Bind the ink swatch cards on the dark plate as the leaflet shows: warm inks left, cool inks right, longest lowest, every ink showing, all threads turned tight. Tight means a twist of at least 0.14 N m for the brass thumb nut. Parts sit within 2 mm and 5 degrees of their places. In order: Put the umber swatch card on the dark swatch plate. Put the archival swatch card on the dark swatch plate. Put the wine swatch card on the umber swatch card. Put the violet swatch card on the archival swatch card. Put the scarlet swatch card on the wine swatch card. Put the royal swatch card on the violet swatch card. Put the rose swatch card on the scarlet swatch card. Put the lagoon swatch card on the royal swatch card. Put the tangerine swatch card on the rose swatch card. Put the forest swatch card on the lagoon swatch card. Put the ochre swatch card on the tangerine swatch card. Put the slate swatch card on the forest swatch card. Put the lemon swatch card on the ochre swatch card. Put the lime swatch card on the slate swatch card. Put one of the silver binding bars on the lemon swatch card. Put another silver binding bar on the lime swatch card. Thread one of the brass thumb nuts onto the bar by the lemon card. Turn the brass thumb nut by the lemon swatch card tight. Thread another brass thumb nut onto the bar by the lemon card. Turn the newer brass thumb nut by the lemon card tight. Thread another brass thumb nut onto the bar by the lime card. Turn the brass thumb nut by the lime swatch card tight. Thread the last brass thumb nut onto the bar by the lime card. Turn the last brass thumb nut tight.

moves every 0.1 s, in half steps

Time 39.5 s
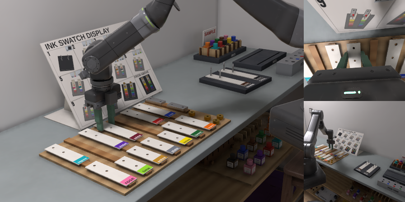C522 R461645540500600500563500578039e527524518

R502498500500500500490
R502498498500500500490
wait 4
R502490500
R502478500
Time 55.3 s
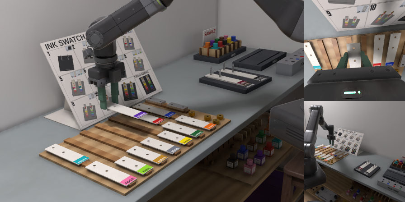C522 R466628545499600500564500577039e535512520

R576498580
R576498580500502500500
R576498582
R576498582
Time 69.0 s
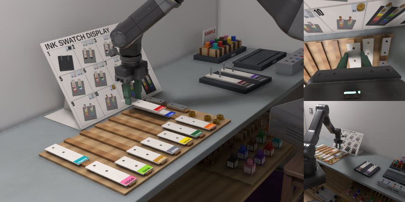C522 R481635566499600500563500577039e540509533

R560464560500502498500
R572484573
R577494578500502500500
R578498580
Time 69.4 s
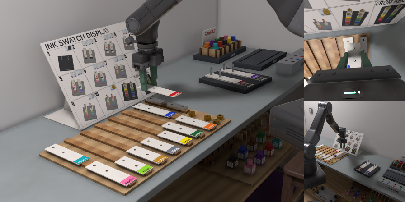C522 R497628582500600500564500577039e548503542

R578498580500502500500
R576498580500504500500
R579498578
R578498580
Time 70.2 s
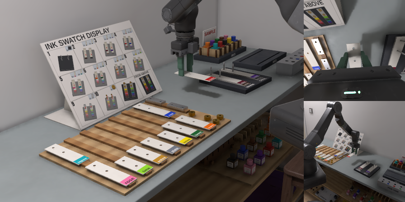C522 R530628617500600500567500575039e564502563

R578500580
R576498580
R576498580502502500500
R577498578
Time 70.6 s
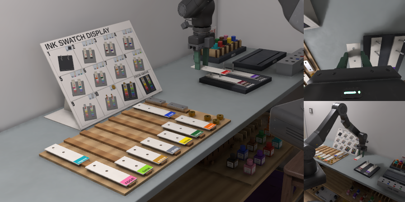C522 R547628634500600500568500573039e573504574

R570502570500502500500
R560508560500502498500
R541514540500502498500
R522518523
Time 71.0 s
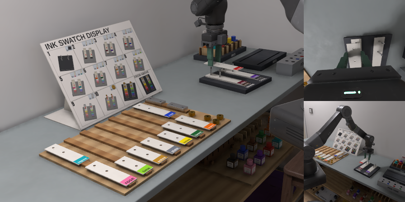C522 R559630647500600499569500572039e579508582

R509516508
R504510503
hold
R500500498
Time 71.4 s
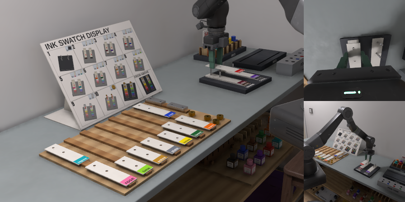C522 R560633649500600500569500572039e579510584

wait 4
R500498498
hold
R498498498
hold
R500498498
hold
R502500498
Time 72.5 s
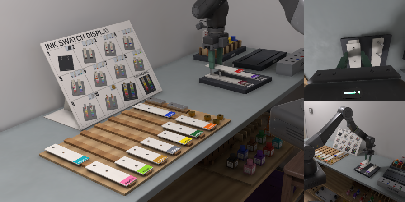C522 R560633648500600500569500572039e579510584

R502502498
R500506498
R500512498
R500514498
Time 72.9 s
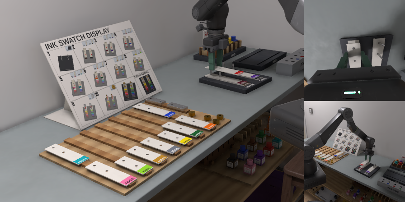C522 R560635648500600500569500572039e578511584

R504514499
R502512498
R500506498
R498502498
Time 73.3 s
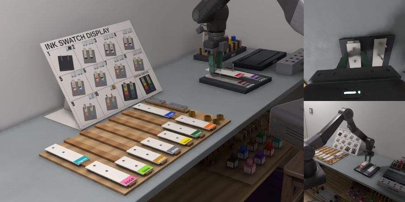C522 R560637648500600500569500572039e578513585

R496502499
R496504499
R498504498
hold
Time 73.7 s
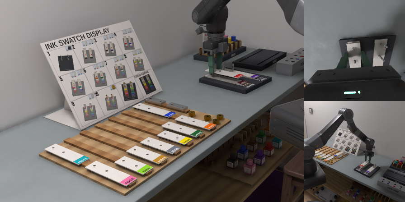C522 R560638648500600500569500572039e577513585

R500502498
R500500498
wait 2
R500502498
R502508498
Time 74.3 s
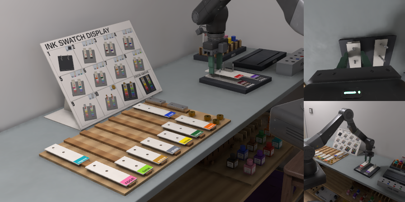C522 R560638648500600500569500572039e577513586

R502514498
R502516498
R502512500
R500508498500500500510
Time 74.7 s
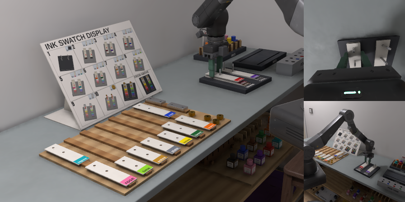C522 R560642648500600500569500572039e577515587

R500502498500500500508
hold
hold
hold
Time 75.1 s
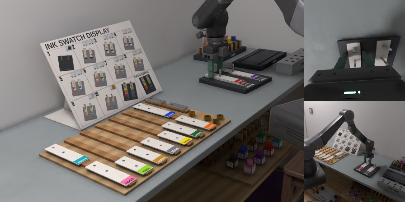C522 R560642648500600500569500572047e577516587

hold
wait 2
R500492498
R500480498
R500458498
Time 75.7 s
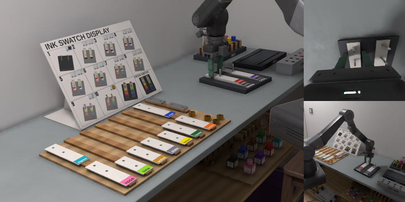C522 R560640648500600500569500572047e577515586

R499442496
R490442488
R480454478
R461474458500498500500
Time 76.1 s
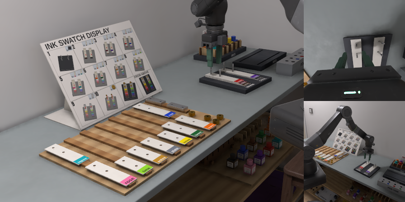C522 R559630647500600500569500572047e578508581

R444490440
R430498428500498500500
R428498421500498500500
R426498419500496500500
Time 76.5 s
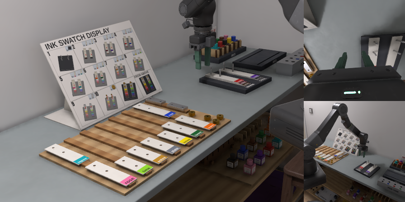C522 R544628632500600500568500573047e571504572

R426498421
R426498421500498502500
R426500421500498502500
R426500421
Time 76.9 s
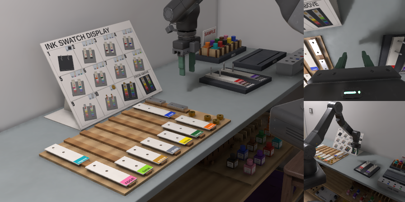C522 R527628615500600500567500575047e563502561

R426498421500496500500
R426498421
R426498421
R426498421500498502500
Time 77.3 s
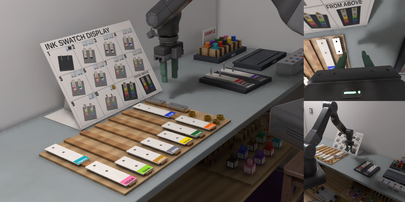C522 R511628598500600501565499576047e554502551

R428498421500496502500
R431502426
R436506431498498500500
R449520446
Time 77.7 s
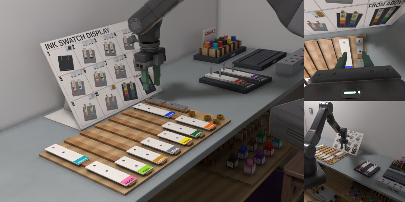C522 R497629583500600501564499577047e547505541

R464534463500498502500
R483544481500498502500
R496544491
R500534498
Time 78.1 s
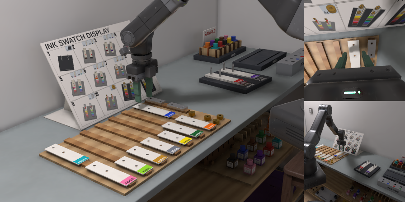C522 R490638576500600500563500578047e541511540

R502520500
R502506500
hold
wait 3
R504498501
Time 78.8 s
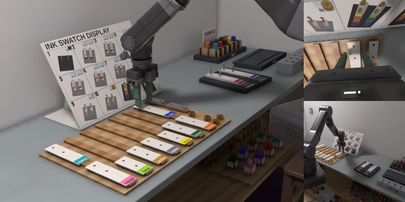C522 R490641576500600500563500578047e540512540

hold
hold
hold
R502502498
R502506498
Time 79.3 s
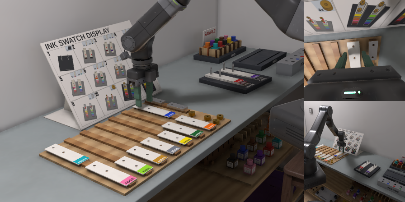C522 R490641577500600500563500578047e540513540

R502512500
R502516500
R502512500
R502506500
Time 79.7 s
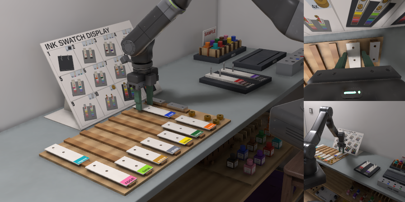C522 R490644577500600500563500578047e538515541

hold
R502500498
R502498498500500500460
R502498498500500500460
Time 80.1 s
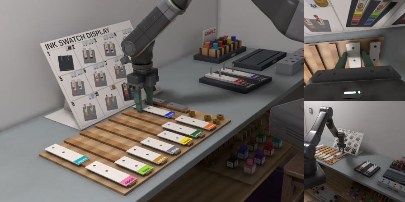C522 R490645577500600500563500578046e538515541

R502498500500500500460
R502498500500500500460
hold
R502498498
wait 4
R502490500
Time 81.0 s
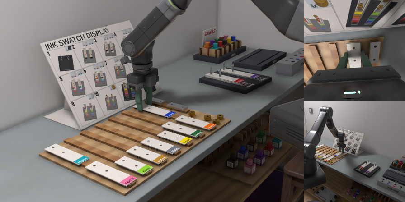C522 R490645577500600500563500578039e538515541

R502478500
R506458501
R511442506
R524436521
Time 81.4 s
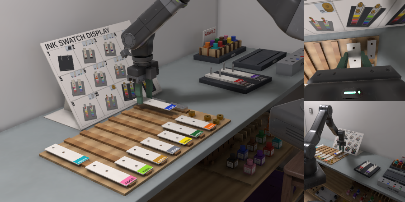C522 R491637577500600500563500578039e542510540

R538442538500502500500
R557462556
R568482568500502500500
R575494575
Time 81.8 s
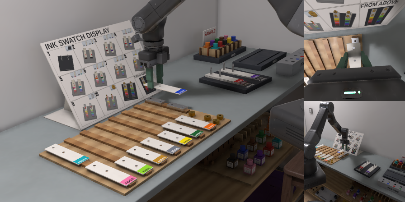C522 R502628588500600500564500577039e550503546

R575496577500502500500
R577498576
R579498576502502498500
R577498576502502498500
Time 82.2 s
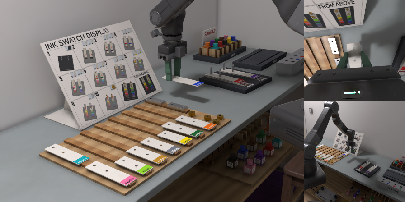C522 R516628603500600500565501576039e558502556

R577498576500502500500
R577498576500502500500
R577498578500504500500
R577500576
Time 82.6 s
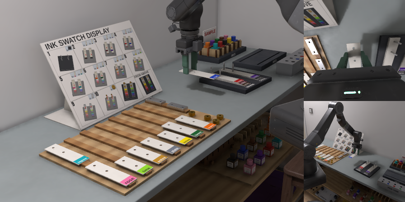C522 R534628622500600500566501575039e566502566

R577500576
R575498577502502500500
R577498576
R577498576500502498500
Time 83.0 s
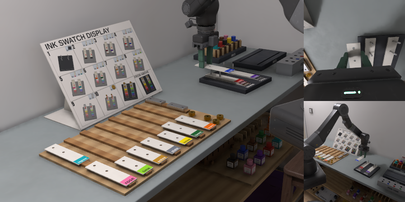C522 R551628639499600500567501574039e575505576

R575498575500502498500
R575498575
R576500574502504500500
R567502566
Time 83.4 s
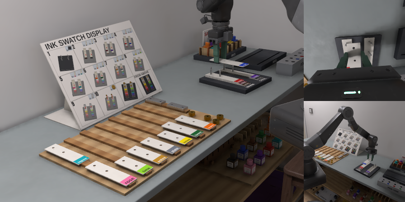C522 R567628655500600500569500573039e584510586

R555508555
R538514538
R523520521
R509516506
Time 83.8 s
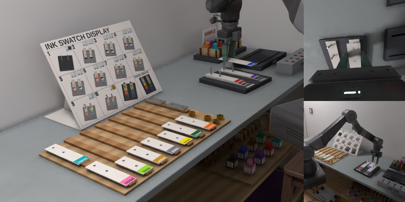C522 R576631664500600500569500572039e588515592

R502508500
hold
hold
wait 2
R498500498
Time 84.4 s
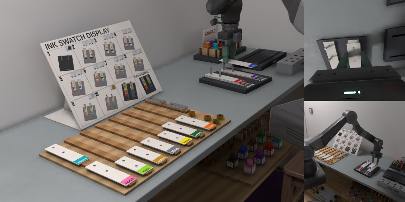C522 R576633665500600500569500572039e588516593

hold
R498498498
hold
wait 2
R500502498
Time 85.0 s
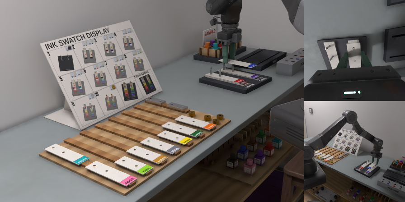C522 R576633664500600500569500572039e588516593

R500504498
R500510498
R500514498
R498516498
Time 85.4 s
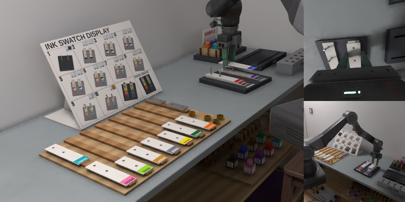C522 R576635664500600500569500572039e587517593

R498514498
R500508498
R503502496
R505502497
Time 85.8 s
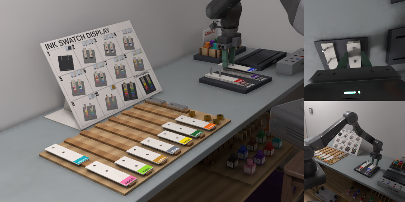C522 R576637664500600500569500572039e587518594

hold
R504504499
R502504498
hold
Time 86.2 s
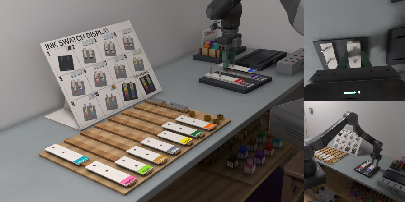C522 R576638664500600500569500572039e587519594

hold
hold
R500504498
R498510498
R498514498
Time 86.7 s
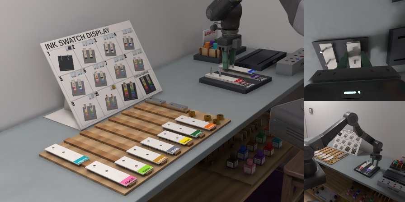C522 R576639664500600500569500572039e587520595

R500516498
R500512498
R500508498500500500510
R500502498500500500508
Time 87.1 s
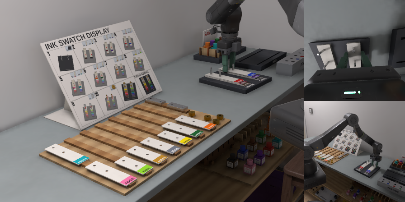C522 R576642664500600500569500572039e586521596

hold
hold
hold
hold
hold
